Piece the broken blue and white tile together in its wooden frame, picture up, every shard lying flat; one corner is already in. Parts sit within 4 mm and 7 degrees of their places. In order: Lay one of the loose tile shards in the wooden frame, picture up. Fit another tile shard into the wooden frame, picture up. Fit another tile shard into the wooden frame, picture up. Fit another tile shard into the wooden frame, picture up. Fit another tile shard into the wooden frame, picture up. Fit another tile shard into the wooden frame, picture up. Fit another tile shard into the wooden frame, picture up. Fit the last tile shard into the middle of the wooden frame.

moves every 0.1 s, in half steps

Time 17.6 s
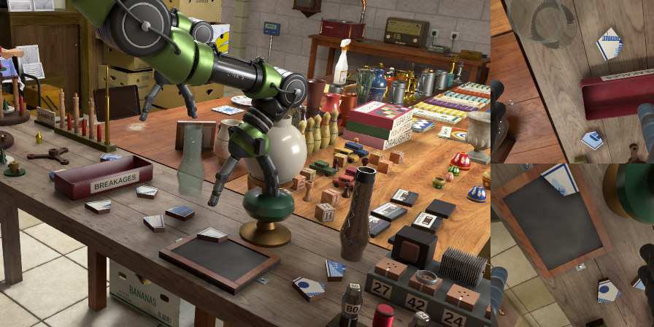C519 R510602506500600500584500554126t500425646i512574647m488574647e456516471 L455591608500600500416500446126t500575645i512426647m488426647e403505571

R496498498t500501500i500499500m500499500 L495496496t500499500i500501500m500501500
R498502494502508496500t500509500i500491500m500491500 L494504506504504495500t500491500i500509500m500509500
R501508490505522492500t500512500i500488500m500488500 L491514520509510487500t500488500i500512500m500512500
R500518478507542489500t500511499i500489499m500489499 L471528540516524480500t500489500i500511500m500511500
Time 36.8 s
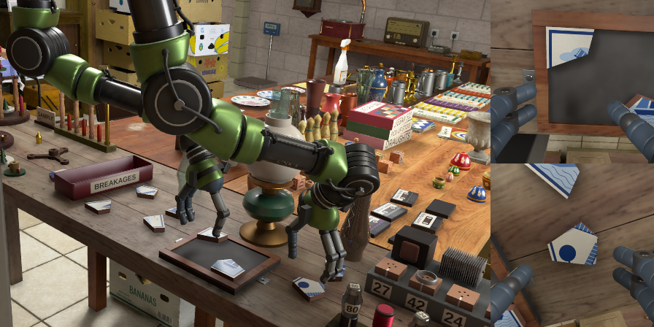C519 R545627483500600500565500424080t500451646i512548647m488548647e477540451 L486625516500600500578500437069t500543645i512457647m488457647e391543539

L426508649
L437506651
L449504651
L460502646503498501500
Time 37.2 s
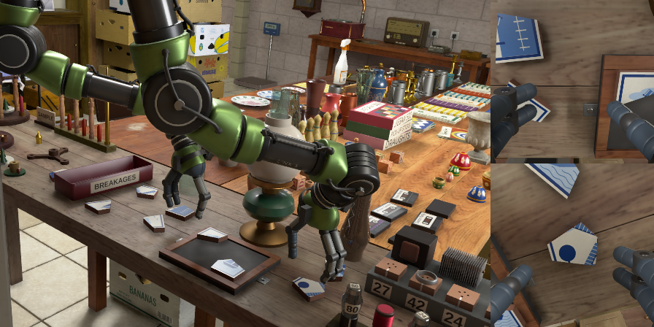C519 R545627483500600500565500424080t500451646i512548647m488548647e478540451 L476627539500600499576499435069t500543645i512457647m488457647e382542536

L473500626503496501500
L482500599
L489500561501496502500
L494500532
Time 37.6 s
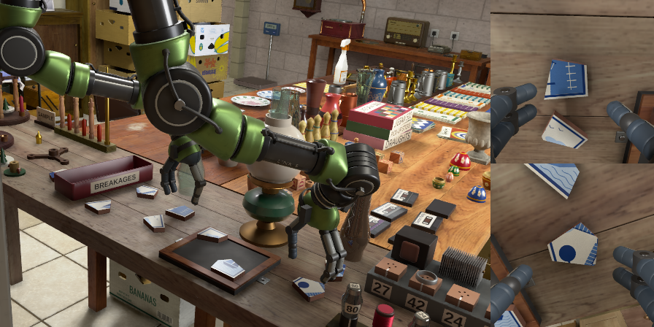C519 R545627483500600500565500424080t500451646i512548647m488548647e478540451 L473627556500600500577500436069t500543645i512457647m488457647e384543534

hold
hold
hold
hold
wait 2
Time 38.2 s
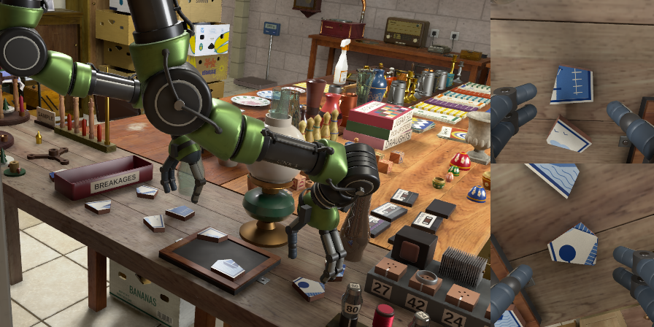C519 R545627483500600500565500424080t500451646i512548647m488548647e477540451 L472627558500600500577500437069t500543645i512457647m488457647e385543534

hold
L499500498
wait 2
L500518500
L500536500
L500552500
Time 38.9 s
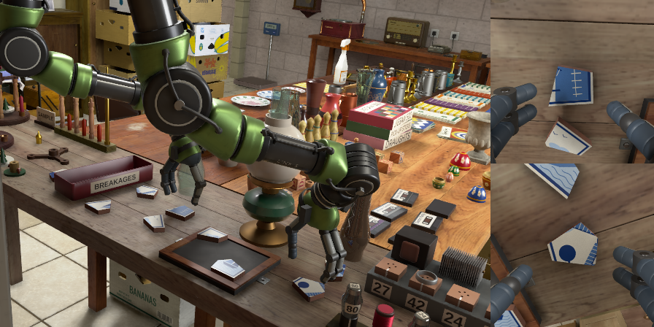C519 R545627483500600500565500424080t500451646i512548647m488548647e477540451 L472629558500600500577500437069t500543645i512457647m488457647e386543534

L500554500t500499500
L500548500t500496500i500503500m500503500
L499536498t500499500i500502500m500502500
L499522498t500496500i500504500m500504500
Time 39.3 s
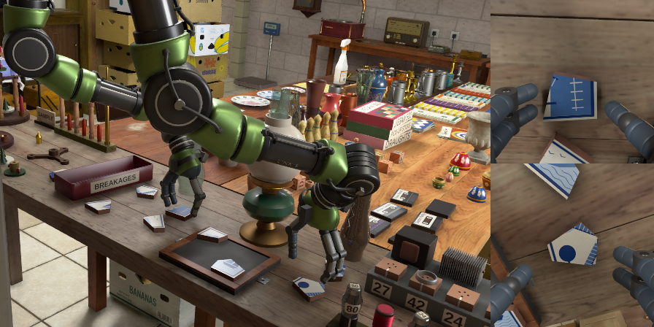C519 R545627483500600500565500424080t500451646i512548647m488548647e477540451 L473637558499600500577500437065t500541645i512459647m488459647e389543536

Lt500501500i500501500m500501500
hold
Lt500496500i500504500m500504500
Li500505500m500505500
